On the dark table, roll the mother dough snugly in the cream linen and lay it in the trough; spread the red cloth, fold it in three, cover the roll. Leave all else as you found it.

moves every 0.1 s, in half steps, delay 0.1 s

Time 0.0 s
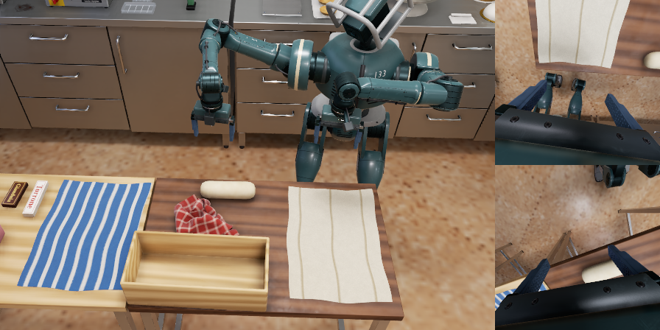C546 R469762533500600500598500480110e469710609 L566746508501600499402501519110e639703515

hold
R500496500 L500496500
R500488500e500488500 L500488500e500488500
R500474500e500474500 L500474500e500474500
R500462500e500462500 L500462500e500462500
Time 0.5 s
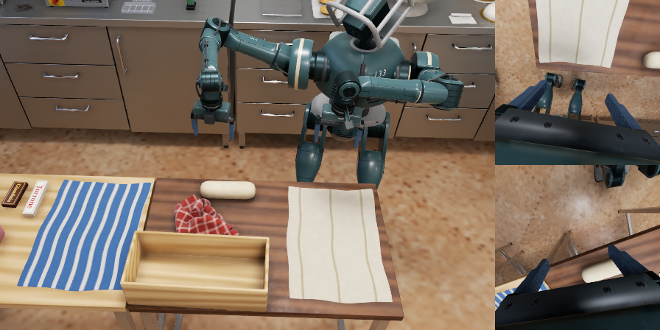C546 R469759533500600500598500480110e469707609 L566743508501600499402501519110e639700515

R500454500e500456500 L500454500e499456501
R500448500e501452499 L500448500e499454501
R500450500e501454499 L500450500e499456501
R500454500e500456500 L500454500e499456501
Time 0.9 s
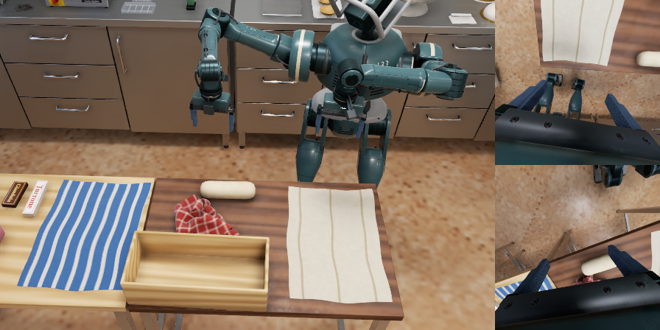C546 R469748533500600499598500480110e470697609 L566732508500600499402500519110e639691516

R500458500e500458500 L500460500e500458500
R500464500e500460500 L500464500e501460499
R500462500e500460500 L500462500e501460499
R500460500e500460500 L500460500e500460500
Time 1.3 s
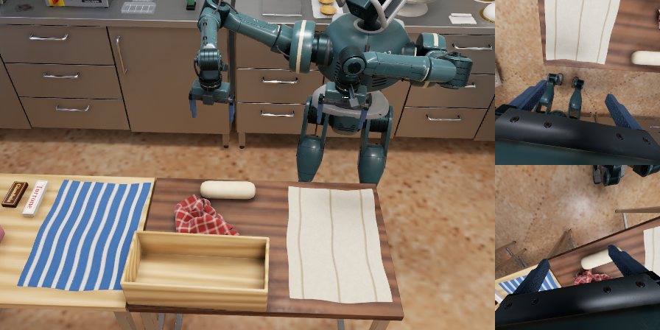C546 R469739533500600500598500480110e470688609 L566723508501600499402501519110e639681516

R500460500e500460500 L500460500e500460500
R500460500e500460500 L500460500e500460500
R500460500e500460500 L500460500e500460500
R500460500e500460500 L500460500e500460500
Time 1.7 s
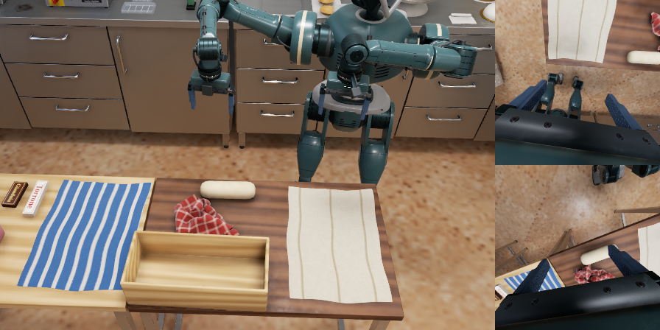C546 R469730533500600500598500480110e470679609 L566715508501600499402501519110e639673516

R500460500e500460500 L500460500e500460500
R500462500e500460500 L500462500e500460500
R500466500e499462501 L500466500e501462499
R500474500e497468500 L500474500e503466497
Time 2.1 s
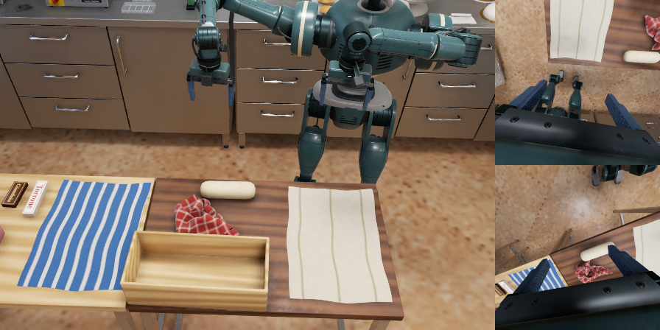C546 R469722533500600499598500480110e470671609 L566706508501600499402501519110e639664516

R500488500e497484500
Re500494500
hold
L500496500
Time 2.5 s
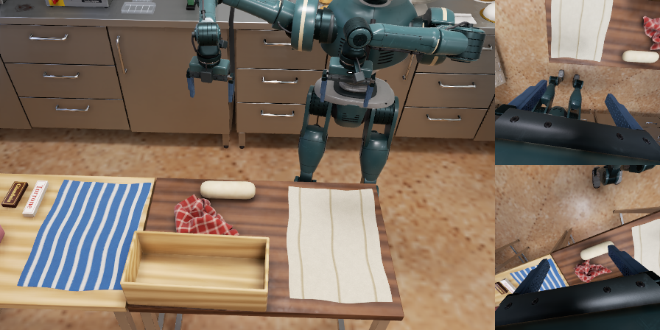C546 R469721533500600500598500480110e469668609 L566705508501600500402501519110e639662515

hold
hold
B501499501
B504495503
B507490505
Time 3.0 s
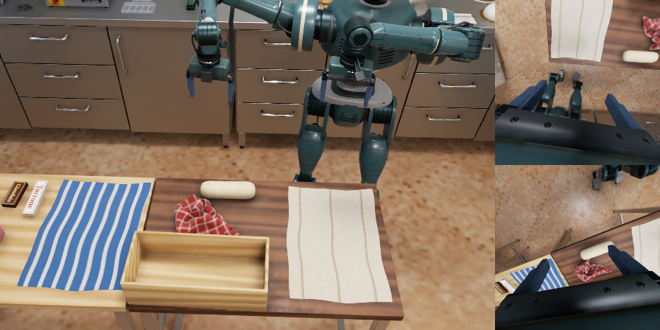C546 R469720533500600500598500480110e468668608 L566705508500600499402501519110e639662515

B511485507
B514481509
B517478512
B519475514
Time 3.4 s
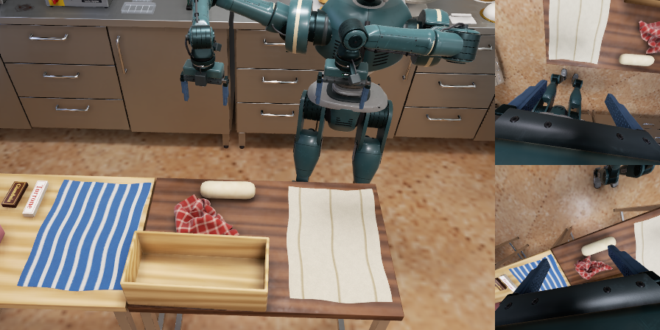C546 R463721526500600500598500482110e460668600 L560705503500600499401501517110e633662512

B522471516
B525468517
B526466518
B527464519
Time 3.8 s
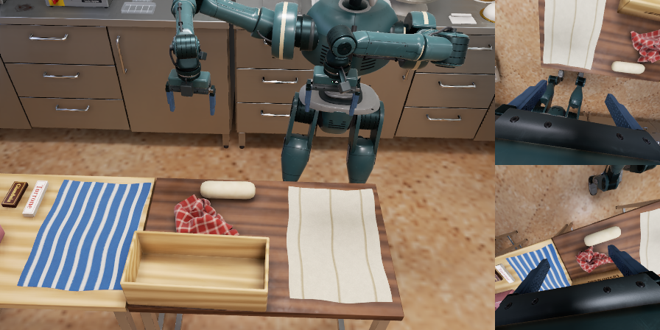C546 R452721512500600500599500487110e445668585 L551705494500600499401501512110e622662506

B528463519
B529463519
B529463520
B529463520
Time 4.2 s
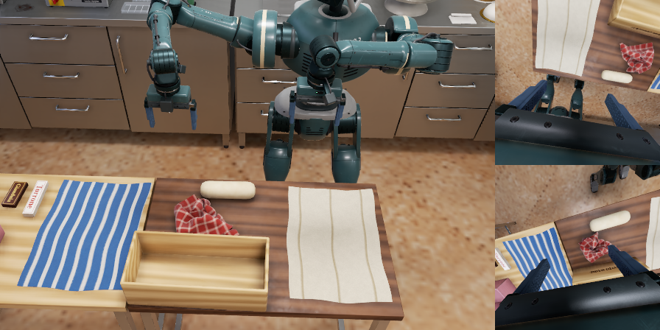C546 R440721495500600500600500493110e429668567 L540705482501600499400501506110e610662498

B527464519
B526466518
B525468517
B523470516
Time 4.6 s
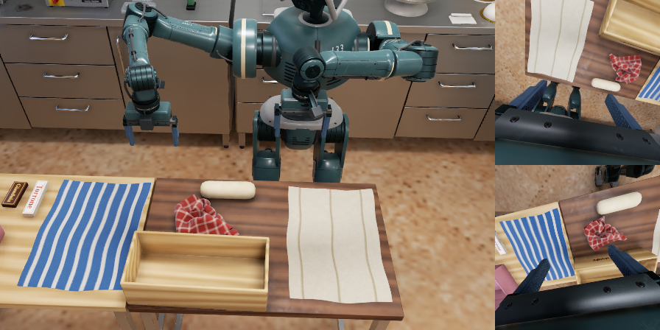C546 R430721477500600500600500499110e415668549 L530705471501600500400501501110e599662491

B520473514
B517477512
B515481510
B512485508
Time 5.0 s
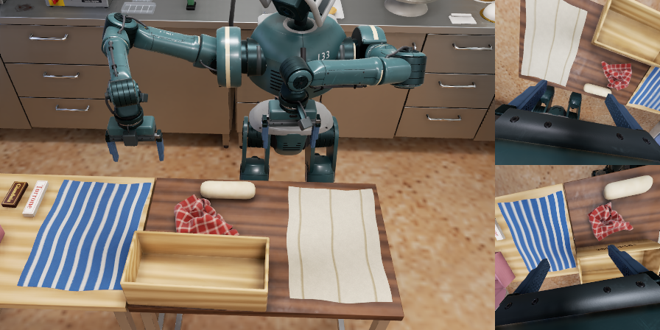C546 R422721464500600500600500503110e405668536 L523705462501600500400501497110e592662485

B508490506
B504494503
hold
hold
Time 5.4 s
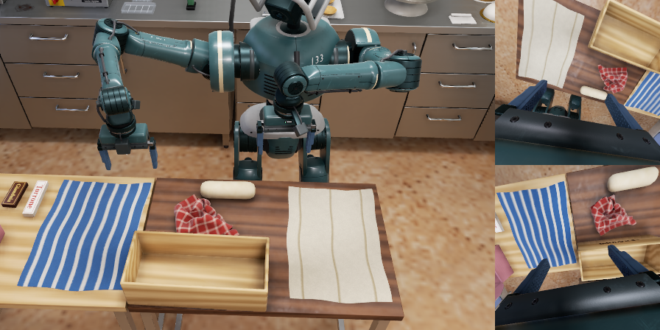C546 R420721459500600500600500504110e403668533 L521705458501600500400501495110e590662483

hold
hold
hold
hold
L501500499
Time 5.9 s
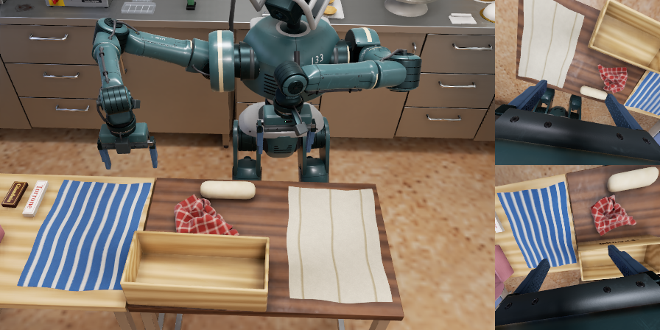C546 R420721459500600500600500504110e403668533 L521705458501600500400501495110e590662483

L508502497501496501500
L517506493502492504500
L525512490503490508500
L533516487505486510500
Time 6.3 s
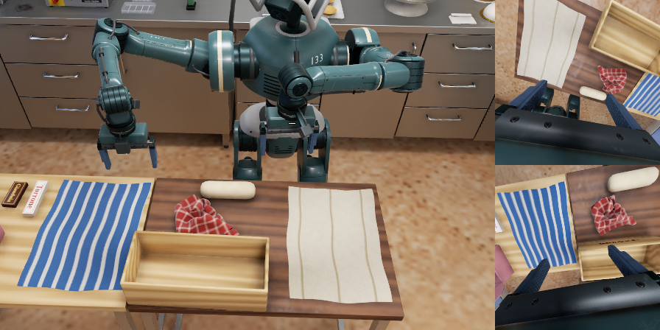C546 R420721459500600500600500504110e403668533 L524706457497600501401498490110e594663483

L543520485506480511500
L552526485508476512500e565534497
L559532486508474512500e572542501
L566536487509470514500e580544507
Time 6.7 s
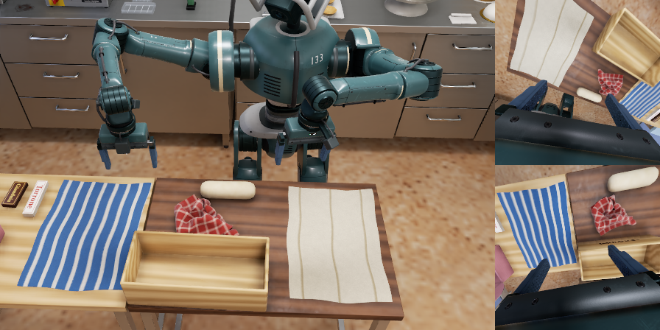C546 R420721459500600500600500504110e403669533 L535712454488599505404490473110e608670482

L573540491511466515500e586546515
L579546496514464515500e593550525
L582552501514462515500e594556533
L585554510514460515500e594556545
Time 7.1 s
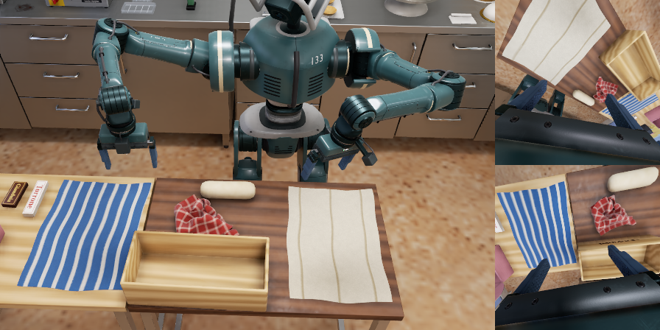C546 R420720459500600500600500504110e403668533 L551721453475596508416483448110e628681488

L584556517513458512500e592554556
L583556524515456511500
L579556531515458511500
L577554540516458509500
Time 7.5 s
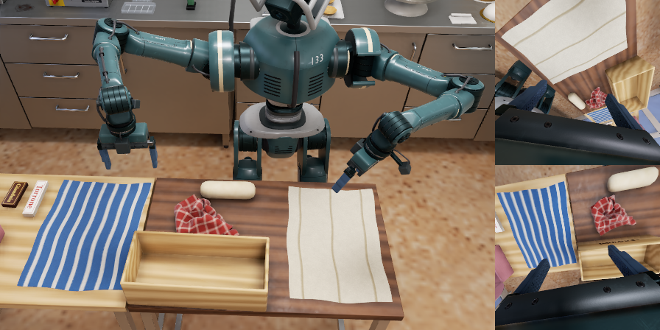C546 R420721459500600500600500504110e403668533 L569733458463593508439482423110e646691501

L573552547516458509500e565540583
L566546549515460508500e555536588
L559542551514462505500
L552536550513464504500
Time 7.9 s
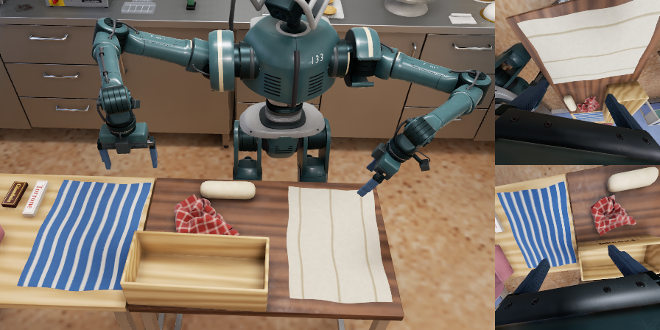C546 R420721459500600500600500504110e403669533 L583744469456590506466489407110e659698520

L545530549511468502500
L539526546511472502500
L532522539510476501500
L524518536508480500500
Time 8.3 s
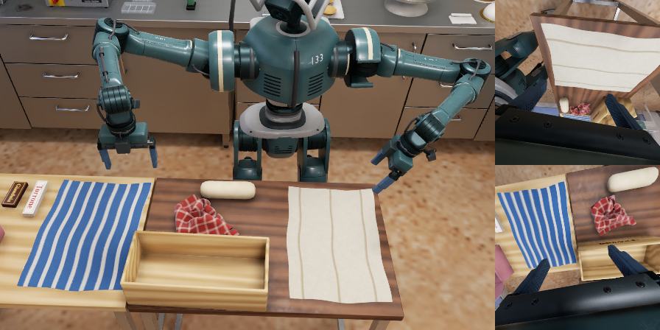C546 R420720459500600500600500504110e403668533 L592750479453588502487496401110e664699536

L519512530506484500500
L512508522506488500500
L508504512
L503502506501498501500
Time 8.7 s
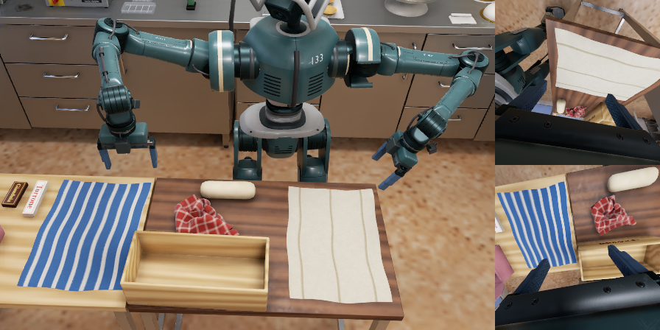C546 R420720459500600500600500504110e403668533 L594751484453588502496500400110e665699543

hold
L500500500500500500500
hold
hold
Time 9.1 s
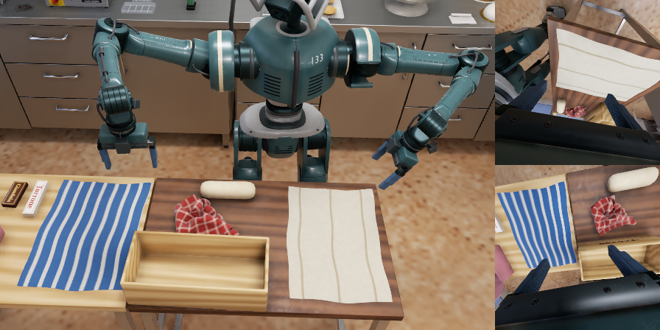C546 R420721459500600500600500504110e403668533 L595752484453588501497500400110e665699543

hold
R500498494496498502500
R498496487492494503500
R498494482488490505500
R496490475482486508500e500494508
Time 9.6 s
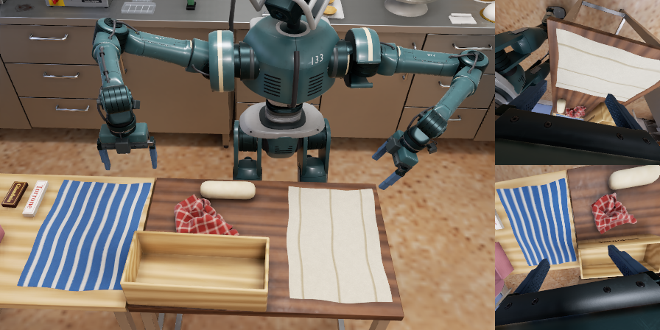C546 R420720458499600496600502507110e403669533 L595751484453588501497500400110e665699543

R497486468475480510500e502492510
R498480460472476513500e501494511
R499474453467472516500e501494511
R502464448464466519500e501494514
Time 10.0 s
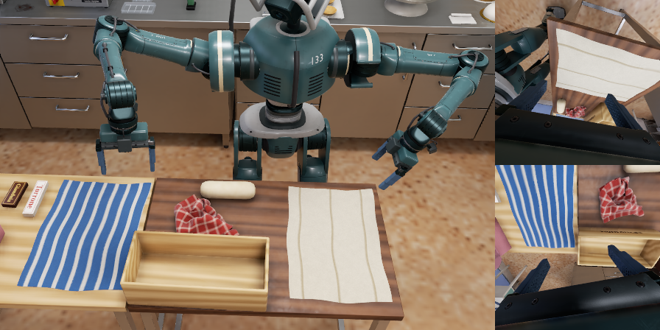C546 R419716450493597477597512521110e403667536 L595751484453588501497500400110e665698543

R506452443459462522500e500494518
R511442443455458526500e500496521
R518432444452452532500e500496524
R527420446448448539500e500496524
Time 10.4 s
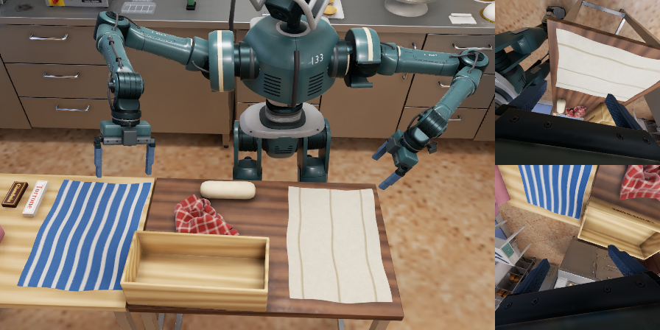C546 R421706438488583445583539540110e403666540 L595752484453588501497500400110e665699543

R534416453447448544500e498500526
R531436466454454545500e495508523
R521464476461464543500e491518519
R516488485468472538500e489524515
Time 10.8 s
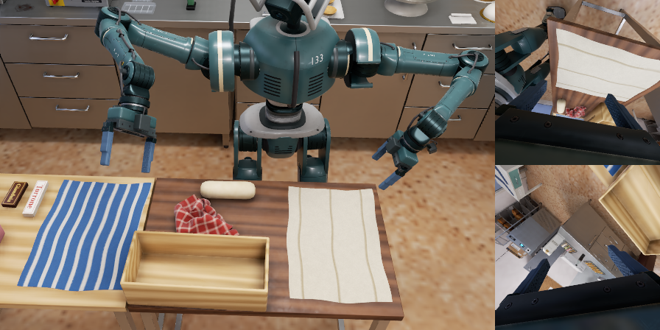C546 R427690429490554416548576544110e402667544 L595752484453588501497500400110e665699543

R519500491471474533500e488530513
R529504491470472524500e486536512
R543506491467466516500e485544508
R561512495468460512500e485550505
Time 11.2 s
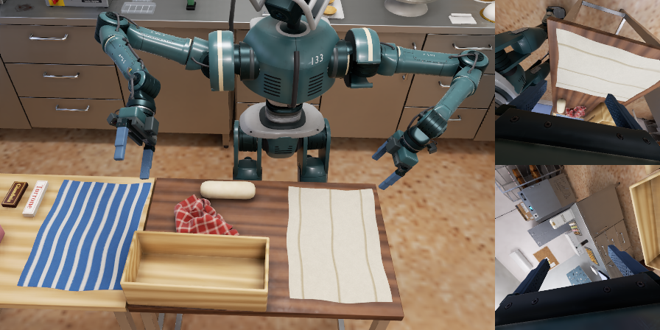C546 R432690427499532405521593531110e399674547 L595751484453588501497500400110e665698543

R581518506471454511500e487552499
R600524518474448511500e489548498
R614530532476444511500
R629540549481438512500
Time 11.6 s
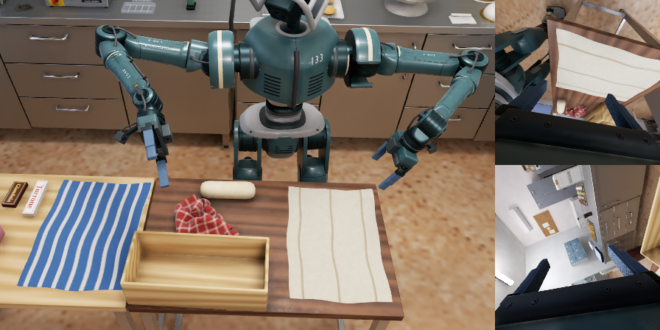C546 R451695429531513406504599515110e397685546 L595752484453588501497500400110e665699543

R634548564484436515500
R634558581487432518500
R631560597488430522500e499532475
R619560607482430529500
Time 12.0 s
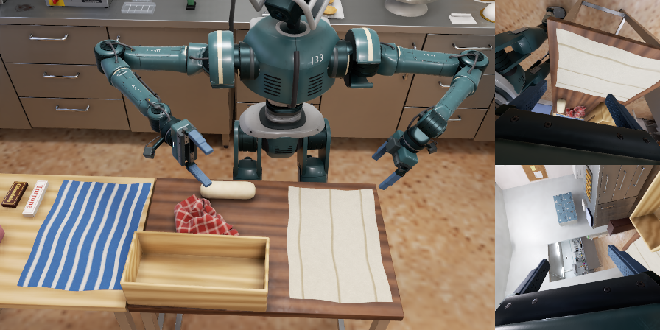C546 R480706444571509430488599501110e396694541 L595751484453588501497500400110e665699543

R598556610469430540500
R578554611458428546500
R556560605456432549500e502520474
R536568597457434550500
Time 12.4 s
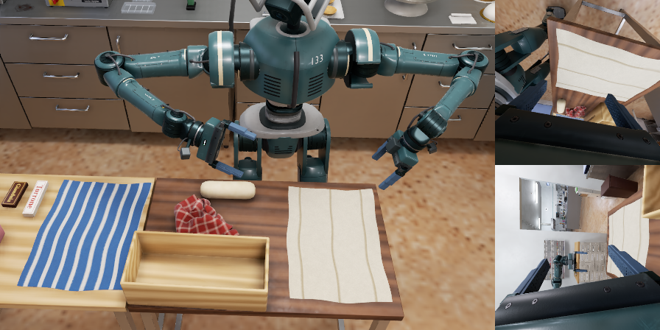C546 R500718467592523470467588467110e397700536 L595751484453588501497500400110e665698543

R517574588459436549500e503514473
R498578571463442547500e503506473
R486576557464446549500
R474572544464452549500e506500473
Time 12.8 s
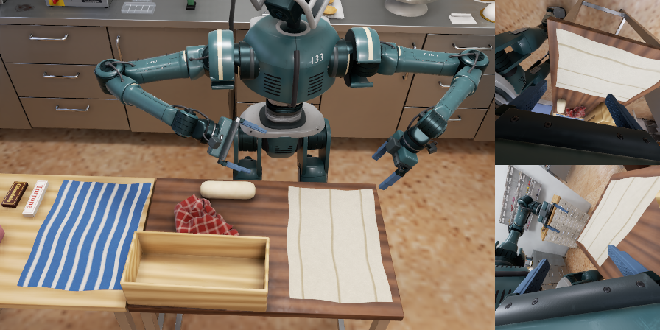C546 R503734484585552500464559428110e398702531 L595752484453588502497500400110e665698543

R465566530467456546500e503494476
R458558519470460543500
R457550509474466541500
R456542501476470538500
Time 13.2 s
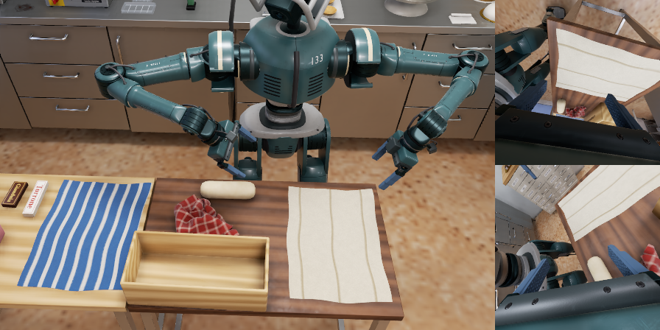C546 R495748490562578508476529407110e399701526 L595751484453588501497500400110e665699543

R459534495479474535500
R461528492480478531500
R466520490483482528500e503490484
R470514489487484523500e502488486
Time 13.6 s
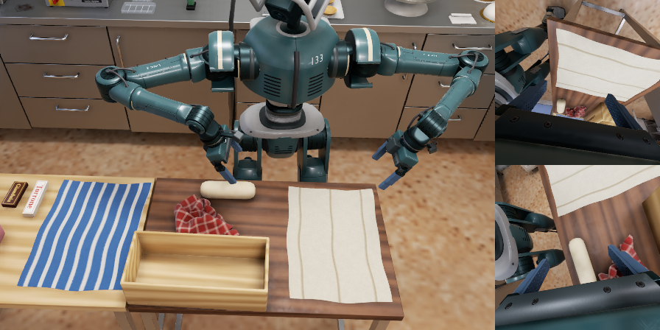C546 R487755489539592504489509401110e400701523 L595751484453588501497500400110e665699543

R477508490490488518500e504496490
R483506492491492513500
R488504495495496509500
R494502497497498506500
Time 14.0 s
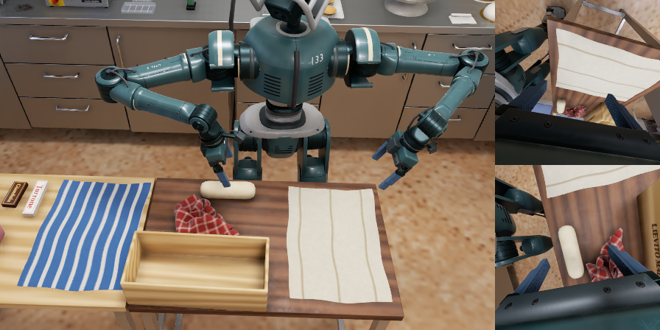C546 R482756488527596500496501400110e400701522 L595751484453588501497500400110e665698543

hold
hold
R501526514504498498491 L500530500500500500460
R501552525507498498481 L500554500500500500460
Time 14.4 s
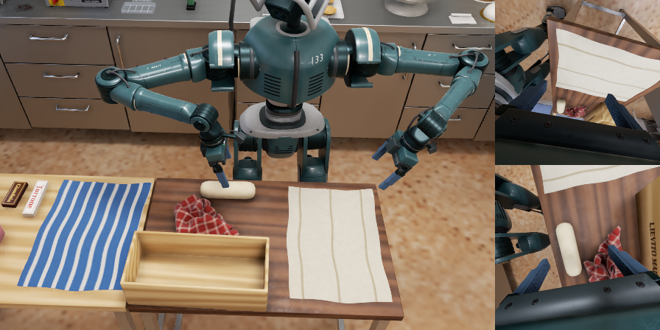C546 R482757488526597499497500400110e400701521 L595752484453588501497500400109e665699543

R502560531507498498500 L500542500500500500460
R502560531506498497481 L500514500500500500460
R502560534506500497500 L500500500500500500460
R502556531 L500498500500500500467
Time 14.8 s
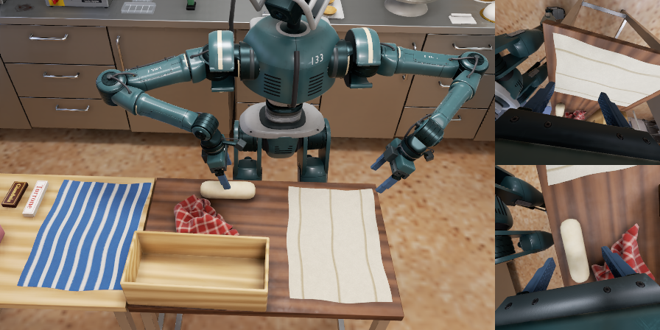C546 R482770494527596505499505400082e400705523 L595759484453588502497500400073e665700542

R501534517501500499500
hold
hold
hold
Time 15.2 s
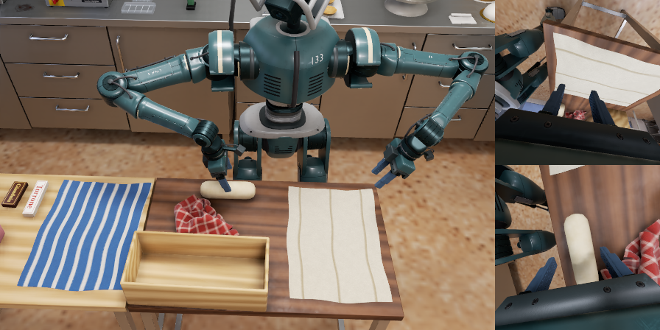C546 R482777498528596506499507400082e400706524 L595759484453588502497500400045e665700542

R500518500497500500500
R500536500496502502500
R501544499496502502500
R500544497493502502500
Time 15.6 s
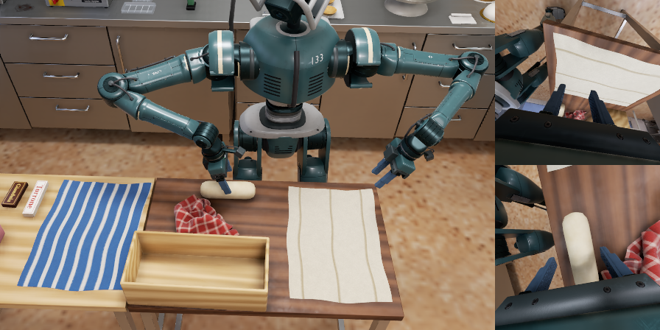C546 R482782498527596504498505400082e401708523 L595759484453588502497500400045e665700542

R500544497493502502500
R500542500494502500474
R500528500
hold
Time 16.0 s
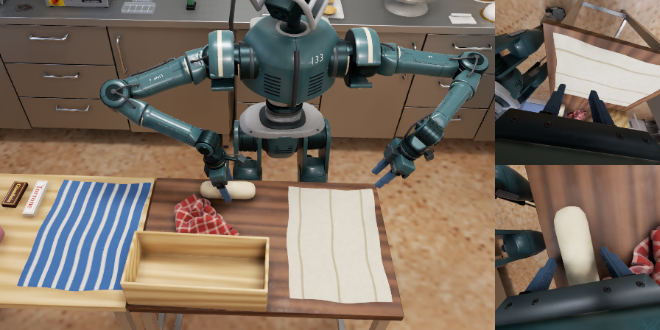C546 R482791497526597500497501400075e401711522 L595759484453588502497500400045e665700542

hold
R500500500500500500489
hold
R500502500500500500490
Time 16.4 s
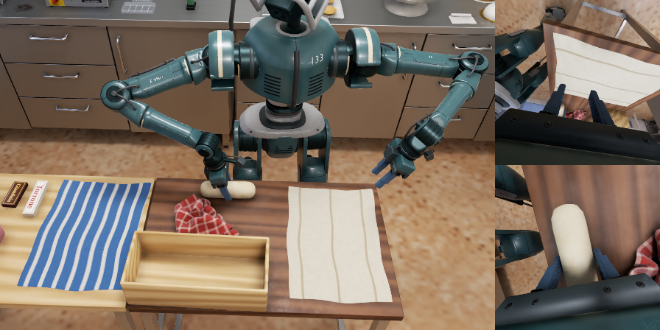C546 R482791497526597499497500400054e401711522 L595759484453588502497500400045e665700542

hold
hold
hold
R503482500
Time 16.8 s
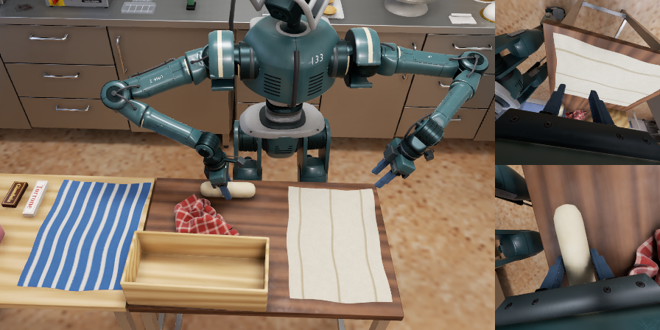C546 R482791497526597499497500400048e401711522 L595759484453588502497500400045e665700542

R507460498500500500497
R518432492503498500500e503476481
R529414486506498500500e511480467
R544418481504498501500e521492447
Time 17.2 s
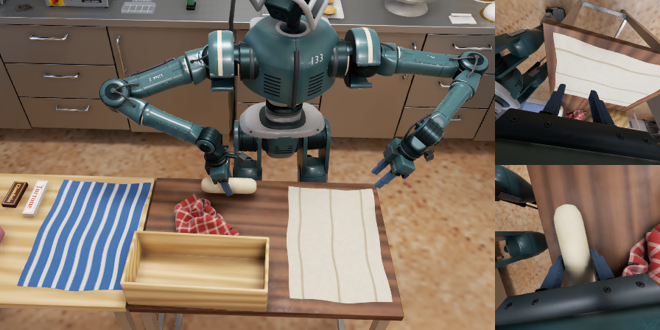C546 R484781496526597501497502400048e402708518 L595759484453588502497500400045e665700542

R560436476501500501500e534504426
R576460466496502502500e553512405
R587482460494502500500e571520400
R597496458496502499500e584522401
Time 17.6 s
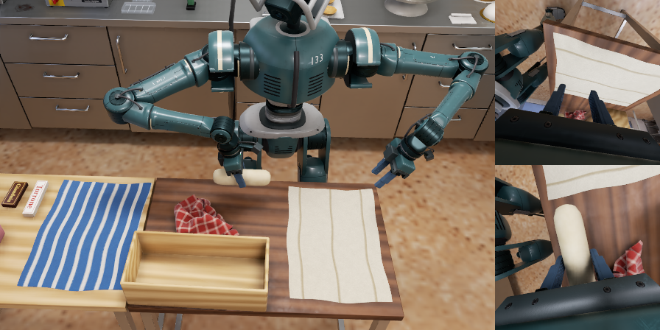C546 R499770490525597501497502400047e413711500 L595759484453588502497500400045e665700542

R601500457
R603500455497502500500
R600500455
R601500457
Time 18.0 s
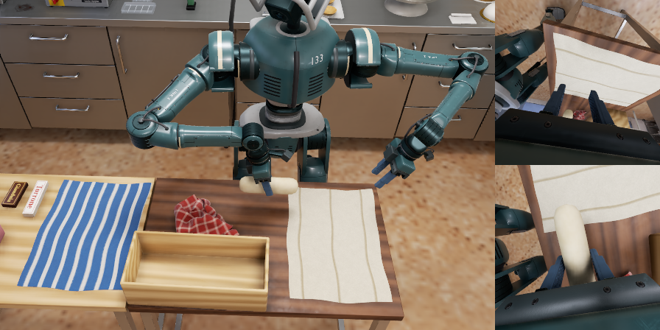C546 R520770481525597499495500400047e434715482 L595759484453588502497500400045e665700542

R601500457
R603500455499502499500
R600500455
R594506458
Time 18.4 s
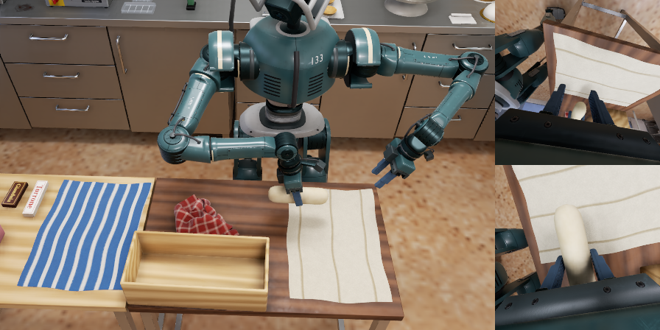C546 R542771472525597499494500400047e456717474 L595759484453588502497500400045e665700542

R587516460500502497500
R573534467
R558548474
R542558481
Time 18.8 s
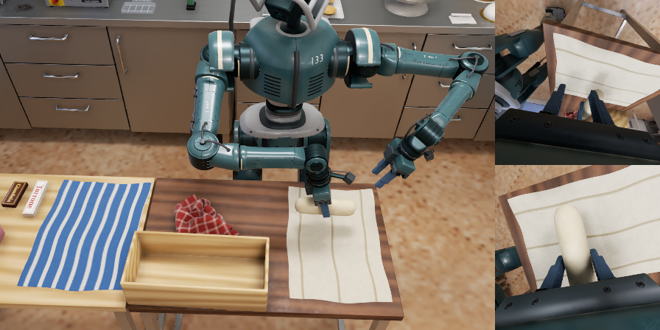C546 R560776464526597499493501400047e473720473 L595759484453588502497500400045e665700542

R526560486
R511554491
R501544496
R497526500
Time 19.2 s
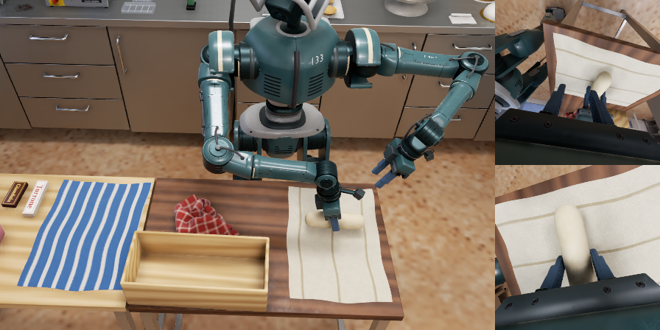C546 R565789462526597499493500400047e477726475 L595759484453588502497500400045e665700542

hold
hold
hold
R500500500500500500512
R500500500500500500528
